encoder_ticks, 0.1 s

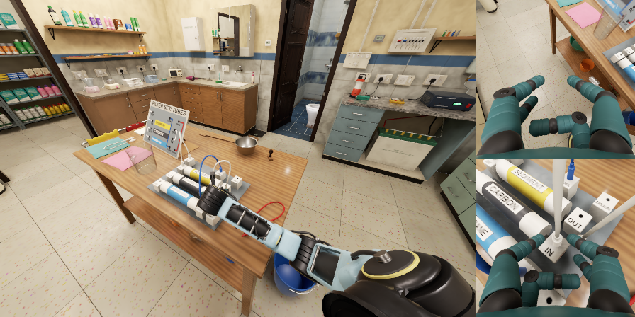R joints 25 18 -35 108 -6 -92 143, 564 -176 62, 65 -23 -72, -34 -94 0, 32, tips 18 -24 131, 19 24 131, -19 37 131, -19 22 90. L joints 107 81 -83 111 -101 74 -59, 540 376 312, 67 1 -74, 0 -100 -1, 32, tips 19 24 131, 19 -24 131, -19 -37 131, -19 -22 84. Torso joints 652. Base. Head -29 35. Camera 128 -44 570, 72 -39 -57, -48 -88 0
2333,2254,1650,3274,1978,1002,3674,32,18,-24,131,19,24,131,-19,37,131,-19,22,90,3262,2969,1098,3307,901,2893,1376,32,19,24,131,19,-24,131,-19,-37,131,-19,-22,84,652,0,0,2048,1721,2446

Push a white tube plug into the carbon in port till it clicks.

2326,2253,1648,3322,1973,958,3672,25,18,-21,131,19,20,131,-19,25,131,-19,-20,131,3262,2970,1098,3308,902,2893,1376,33,19,25,131,19,-24,131,-19,-37,131,-19,-22,84,652,0,0,2048,1723,2447
